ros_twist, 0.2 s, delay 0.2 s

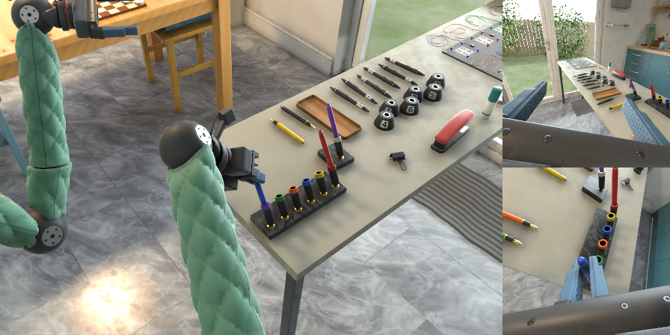R 790 -174 114, 68 -6 -73, 45 -76 47, 11. L 781 287 290, 91 -41 -7, -42 -88 -22, 110. Camera 396 -661 762, 44 56 -70, 79 -61 0

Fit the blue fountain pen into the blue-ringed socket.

right_twist: {linear: {x: 0.058, y: 0.072, z: 0.132}, angular: {x: 0.01, y: -0.03, z: -0.06}}
right_gripper: {position: 0.007}
left_twist: {linear: {x: 0.000, y: -0.001, z: 0.000}, angular: {x: 0.00, y: 0.00, z: 0.00}}
left_gripper: {position: 0.110}
